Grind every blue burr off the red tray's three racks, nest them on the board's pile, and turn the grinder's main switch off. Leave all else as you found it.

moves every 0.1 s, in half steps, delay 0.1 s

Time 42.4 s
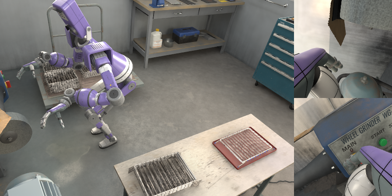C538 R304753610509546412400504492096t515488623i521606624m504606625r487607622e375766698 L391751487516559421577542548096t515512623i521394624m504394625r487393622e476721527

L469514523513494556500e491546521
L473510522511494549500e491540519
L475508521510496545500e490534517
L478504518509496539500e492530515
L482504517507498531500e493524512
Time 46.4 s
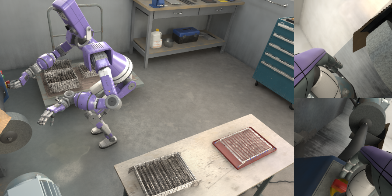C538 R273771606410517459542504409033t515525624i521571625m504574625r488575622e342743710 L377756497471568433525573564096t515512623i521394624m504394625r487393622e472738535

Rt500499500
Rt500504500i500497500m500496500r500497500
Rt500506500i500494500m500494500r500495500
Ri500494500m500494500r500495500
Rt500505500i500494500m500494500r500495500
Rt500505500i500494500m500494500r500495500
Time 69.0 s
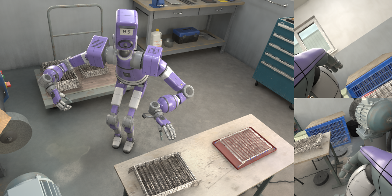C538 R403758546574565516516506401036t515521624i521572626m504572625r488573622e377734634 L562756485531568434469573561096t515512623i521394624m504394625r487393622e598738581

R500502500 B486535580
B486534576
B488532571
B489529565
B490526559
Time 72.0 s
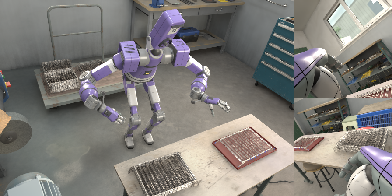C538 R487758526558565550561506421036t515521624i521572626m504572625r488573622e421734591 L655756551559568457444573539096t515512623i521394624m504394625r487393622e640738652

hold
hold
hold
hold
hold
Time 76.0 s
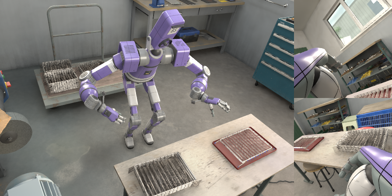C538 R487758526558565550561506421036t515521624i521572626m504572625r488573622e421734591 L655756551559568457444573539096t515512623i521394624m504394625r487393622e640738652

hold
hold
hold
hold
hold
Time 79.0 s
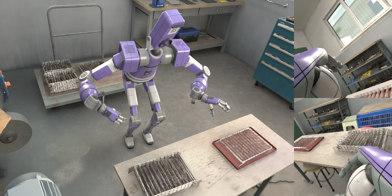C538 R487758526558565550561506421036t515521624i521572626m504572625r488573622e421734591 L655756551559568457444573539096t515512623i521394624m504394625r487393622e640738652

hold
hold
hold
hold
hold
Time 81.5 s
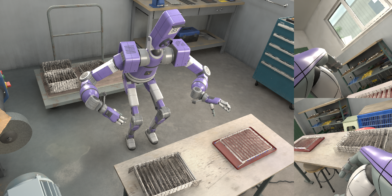C538 R490758524557565551563506422036t515521624i521572626m504572625r488573622e424734587 L658756551560568458443573537096t515512623i521394624m504394625r487393622e642738652

B551525548
B556527552
B558528555
B557527553
B553526550
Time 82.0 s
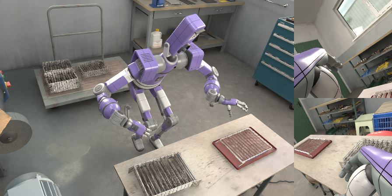C538 R532759500547565559575506434036t515521624i521572626m504572625r488573622e455734552 L693756555566568469438573528096t515512623i521394624m504394625r487393622e659738652

B545522542
B533516532
B520509519
B509504509
hold
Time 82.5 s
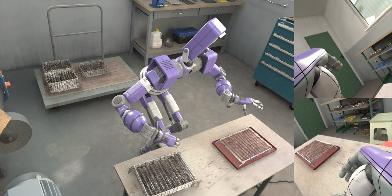C538 R568758487539565566583506445036t515521624i521572626m504572625r488573622e486734527 L720756563569568478434573519096t515512623i521394624m504394625r487393622e674738654

hold
hold
hold
hold
hold
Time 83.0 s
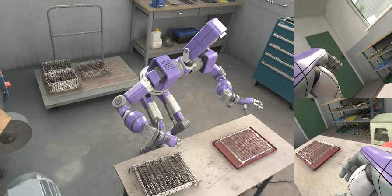C538 R569758487539565565583506445036t515521624i521572626m504572625r488573622e486734527 L720756563570568478434573519096t515512623i521394624m504394625r487393622e674738654

hold
hold
hold
hold
hold
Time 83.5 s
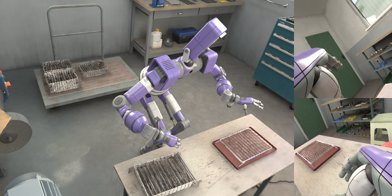C538 R569758486539565565583506445036t515521624i521572626m504572625r488573622e486734527 L721756563570568478434573519096t515512623i521394624m504394625r487393622e674738654

hold
hold
hold
hold
hold
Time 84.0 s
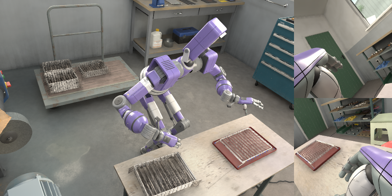C538 R569758486539565565583506445036t515521624i521572626m504572625r488573622e486734527 L721756563570568478434573519096t515512623i521394624m504394625r487393622e674738654

hold
hold
hold
hold
hold
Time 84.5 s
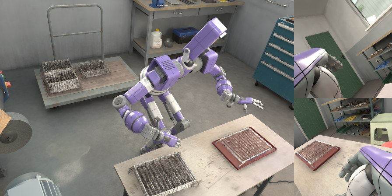C538 R569758486539565565583506445036t515521624i521572626m504572625r488573622e486734527 L721756563570568478434573519096t515512623i521394624m504394625r487393622e674738654

hold
hold
hold
hold
hold
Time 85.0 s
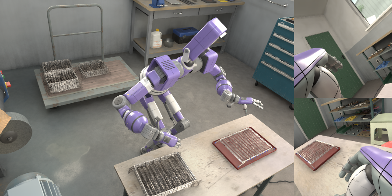C538 R569758486539565565583506445036t515521624i521572626m504572625r488573622e486734527 L721756563570568478434573519096t515512623i521394624m504394625r487393622e674738654

hold
hold
hold
hold
hold
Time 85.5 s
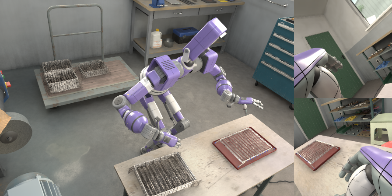C538 R569758486539565565583506445036t515521624i521572626m504572625r488573622e486734527 L721756563570568478434573519096t515512623i521394624m504394625r487393622e674738654

hold
hold
hold
hold
hold
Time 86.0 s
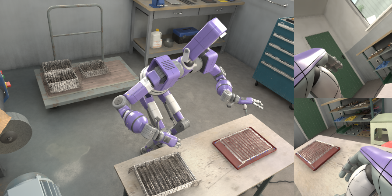C538 R569758486539565565583506445036t515521624i521572626m504572625r488573622e486734527 L721756563570568478434573519096t515512623i521394624m504394625r487393622e674738654

hold
hold
hold
hold
hold
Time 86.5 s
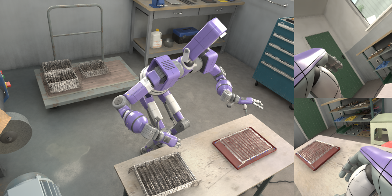C538 R569758486539565565583506445036t515521624i521572626m504572625r488573622e486734527 L721756563570568478434573519096t515512623i521394624m504394625r487393622e674738654

hold
hold
hold
hold
hold
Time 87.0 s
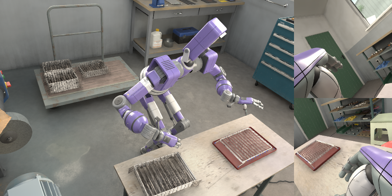C538 R569758486539565565583506445036t515521624i521572626m504572625r488573622e486734527 L721756563570568478434573519096t515512623i521394624m504394625r487393622e674738654

hold
hold
hold
hold
hold
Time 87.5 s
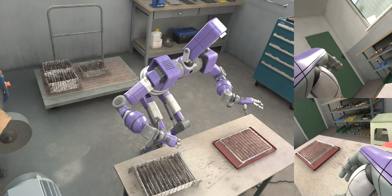C538 R569758486539565565583506445036t515521624i521572626m504572625r488573622e486734527 L721756563570568478434573519096t515512623i521394624m504394625r487393622e674738654

hold
hold
R514496505494496491500 L497508488498494509500m500501500r500501500
R525494508489492482500 L493518473497486518500t500498501i500502501m500502500r500502500
R524496506489494484500 L488528456494478524500t500494502i500503501
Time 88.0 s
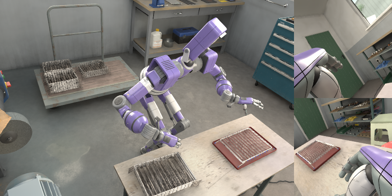C538 R570758487539565565584504445036t515521624i521572626m504572625r488573622e486735527 L720757562569570479432572517096t515512623i521394624m504394625r487393622e674740653

R518496503492496488500 L485536444492472531500t500498501i500502501m500502500r500502500
R522492504490494486500 L483540436490470538500t500499500m500502500r500502500
R531490508488492478500 L482542432490468540500t500499500i500502500m500503500r500502500
R536488509485492475500 L482544434491466542500t500495501m500501500r500502500e474534376
R536488509485492475500 L482544434491466542500t500488503i500504501m500502501r500503500
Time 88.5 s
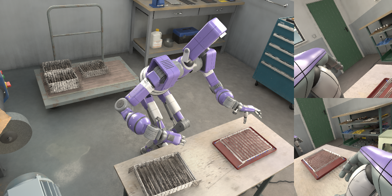C538 R577756488545565561586486451036t515521624i521572626m504572625r488573622e490741528 L716767549550586488413550494096t515509624i521399626m504397625r488397622e667756627

R536486509483492478500 L482544434491466542500t500499500i500499499m500502500
R536484509483492478500 L482546434490468540500t500495501i500498499m500503500r500503500
R531486508486494481500 L484542440492470538500t500506498i500493498m500501499
R527488507489496484500 L485538446492472533500t500502499i500496498m500502500
R520490505492498488500 L488528458493478527500
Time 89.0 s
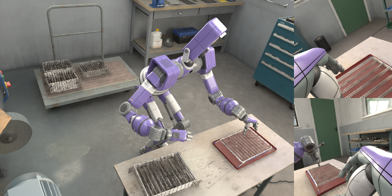C538 R585753490553563556584464460036t515521624i521572626m504572625r488573622e497748529 L711778534522597491407518467084t515501626i521405627m504400625r488401622e659759598

R516490504493498489500 L492520471495484518500
R509494504496498493500 L496512485496492509500
hold
L502500499500500500500t500499500i500492498
Lt500491501i500496499m500503500
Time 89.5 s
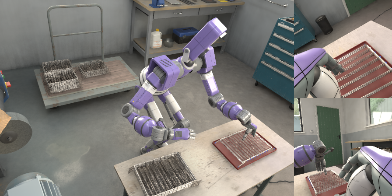C538 R589751491558561554582454465036t515521624i521572626m504572625r488573622e500751530 L708784525506599488412500453085t515504625i520405627m504402625r488401622e657756587

Lt500501500i501497499m500501500
Li500501499m500499500
Li500501499
Lm500499500
hold
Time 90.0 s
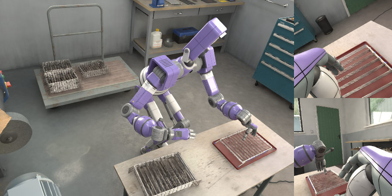C538 R589751491558561554582454464036t515521624i521572626m504572625r488573622e500751530 L708783525506599488412500453086t515503625i521402626m504403625r488401622e657756587

hold
hold
hold
hold
hold
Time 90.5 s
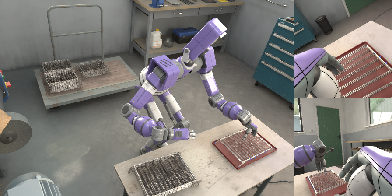C538 R589751491558561554582454464036t515521624i521572626m504572625r488573622e500751530 L708783525506599488412500453087t515504625i521402625m504402625r488401622e657756587

hold
hold
hold
hold
hold
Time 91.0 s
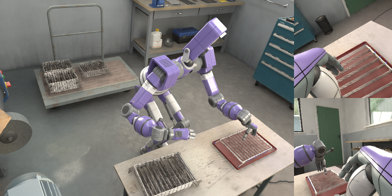C538 R589751491558561554582454464036t515521624i521572626m504572625r488573622e500751530 L708783525506599488412500453087t515504625i521402625m504402625r488401622e657756587

hold
hold
hold
hold
hold
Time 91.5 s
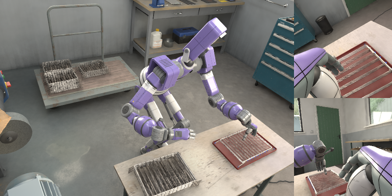C538 R589751491558561554582454464036t515521624i521572626m504572625r488573622e500751530 L708783525506599488412500453087t515504625i521402625m504402625r488401622e657756587

hold
hold
hold
hold
hold
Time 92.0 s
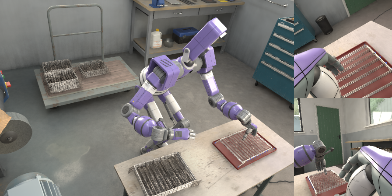C538 R589751491558561554582454464036t515521624i521572626m504572625r488573622e500751530 L708783525506599488412500453087t515504625i521402625m504402625r488401622e657756587

hold
hold
hold
hold
hold
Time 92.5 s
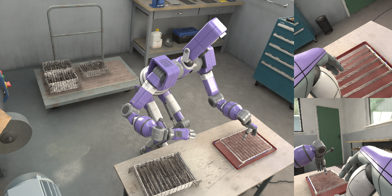C538 R589751491558561554582454464036t515521624i521572626m504572625r488573622e500751530 L708783525506599488412500453087t515504625i521402625m504402625r488401622e657756587

hold
hold
hold
hold
hold
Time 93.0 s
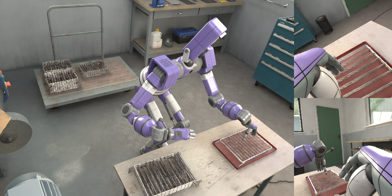C538 R589751491558561554582454464036t515521624i521572626m504572625r488573622e500751530 L708783525506599488412500453087t515504625i521402625m504402625r488401622e657756587

hold
hold
hold
hold
hold
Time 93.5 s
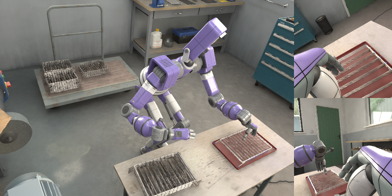C538 R589751491558561554582454464036t515521624i521572626m504572625r488573622e500751530 L708783525506599488412500453087t515504625i521402625m504402625r488401622e657756587

hold
hold
hold
hold
hold
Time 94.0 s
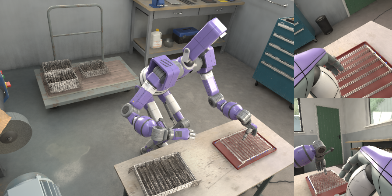C538 R589751491558561554582454464036t515521624i521572626m504572625r488573622e500751530 L708783525506599488412500453087t515504625i521402625m504402625r488401622e657756587

hold
hold
hold
hold
hold
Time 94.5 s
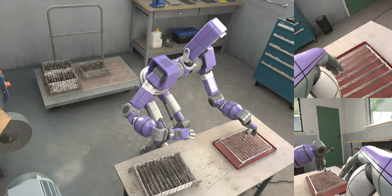C538 R589751491558561554582454464036t515521624i521572626m504572625r488573622e500751530 L708783525506599488412500453087t515504625i521402625m504402625r488401622e657756587

hold
hold
hold
hold
hold
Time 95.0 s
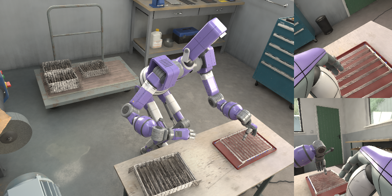C538 R589751491558561554582454464036t515521624i521572626m504572625r488573622e500751530 L708783525506599488412500453087t515504625i521402625m504402625r488401622e657756587

hold
hold
hold
hold
hold
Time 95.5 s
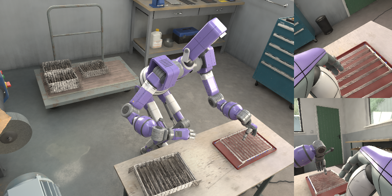C538 R589751491558561554582454464036t515521624i521572626m504572625r488573622e500751530 L708783525506599488412500453087t515504625i521402625m504402625r488401622e657756587

hold
hold
hold
hold
hold
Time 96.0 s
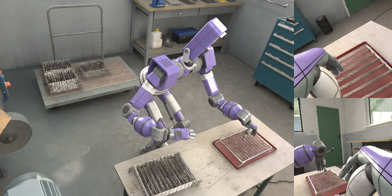C538 R589751491558561554582454464036t515521624i521572626m504572625r488573622e500751530 L708783525506599488412500453087t515504625i521402625m504402625r488401622e657756587

hold
hold
hold
hold
hold
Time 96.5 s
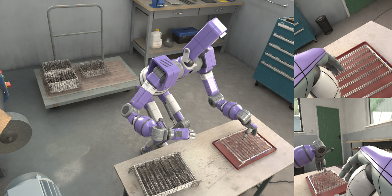C538 R589751491558561554582454464036t515521624i521572626m504572625r488573622e500751530 L708783525506599488412500453087t515504625i521402625m504402625r488401622e657756587

hold
hold
hold
hold
hold
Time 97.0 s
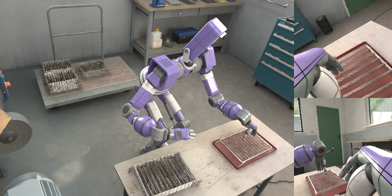C538 R589751491558561554582454464036t515521624i521572626m504572625r488573622e500751530 L708783525506599488412500453087t515504625i521402625m504402625r488401622e657756587

L499520502
L499540502
R500502500 L499554502
L498554501
L499546502
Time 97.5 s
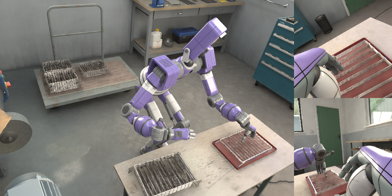C538 R589751491558561554582454464036t515521624i521572626m504572625r488573622e500751530 L708790526506599489412500453087t515504625i521402625m504402625r488401622e655757588

L500532500e500502506
L500518500
hold
hold
Lt500499500i500503500m500503500r500503500
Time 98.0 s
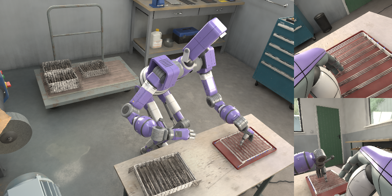C538 R589751491558561554582454464036t515521624i521572626m504572625r488573622e500751530 L708797526506599489412500453087t515504625i521402625m504402625r488401622e654758590

Lt500493500i500509500m500508500r500509500
Lt500489500i500512500m500512500r500512500
Lt500490500i500512500m500512500r500512500
Lt500499500i500501500m500499500r499500500
Lt500491501i500502501m500499500r500501500
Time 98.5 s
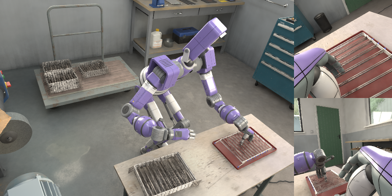C538 R589751491558561554582454464036t515521624i521572626m504572625r488573622e500751530 L708797526506599489412500453073t515500624i521412625m504411626r488412622e654758590

Lt500483501i500505501m500501500
Lt500481500i500509500m500504499
Li500510500m500505499
L500496500
L500492500
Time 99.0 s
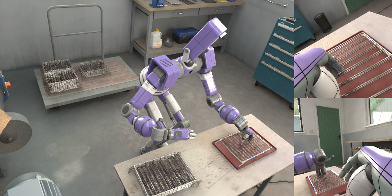C538 R589751491558561554582454464036t515521624i521572626m504572625r488573622e500751530 L708797526506599488412500453072t515498625i521411626m504410625r487411622e654758590

L502486499
L502484501r500503500
hold
L500496500
hold
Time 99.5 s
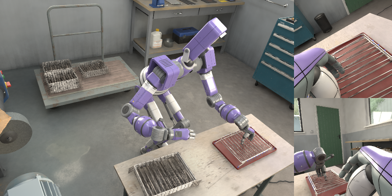C538 R589751491558561554582454464036t515521624i521572626m504572625r488573622e500751530 L708795526506599488412500453069t515496625i521411626m504413625r487412621e655758589

hold
hold
hold
L498498499
hold
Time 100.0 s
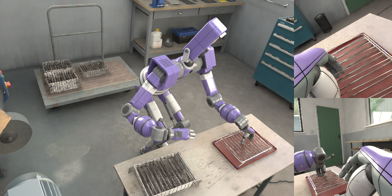C538 R589751491558561554582454464036t515521624i521572626m504572625r488573622e500751530 L708795526506599489412500453069t515496625i521411626m504413625r487412621e655758589

hold
hold
hold
hold
hold
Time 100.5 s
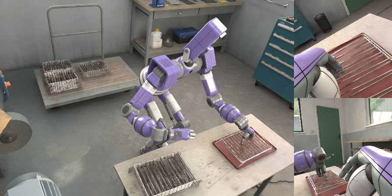C538 R589751491558561554582454464036t515521624i521572626m504572625r488573622e500751530 L708795526506599488412500453069t515496625i521411626m504413625r487412621e655758589

hold
hold
hold
hold
hold
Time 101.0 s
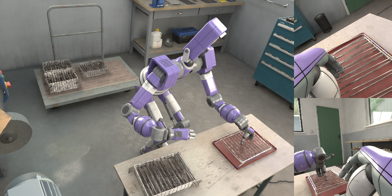C538 R589751491558561554582454464036t515521624i521572626m504572625r488573622e500751530 L708795526506599488412500453069t515496625i521411626m504413625r487412621e655758589

L498494501506498490500
L496490499511496478500t502474498i499517499m500504500r501504500
L493490498515496471500t503462495i499524498m500508500r501506500
L491492498512496470500t503461495i499524498
L496496499492498477500t503460492i500530496m500511499r500506500
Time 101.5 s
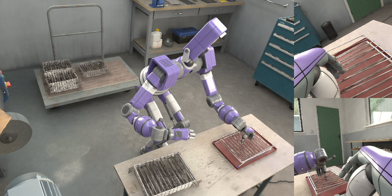C538 R589751491558561554582454464036t515521624i521572626m504572625r488573622e500751530 L707793526516599493413511452067t515494625i521411625m504414625r488413621e654758588

L498500501467502486500i500533495m500511498r500507500
L499504504454506490500t503466492m500510498
L500506506452506490500m500507499r500507499e491528573
L499506504452506492500
L501506504452506490500
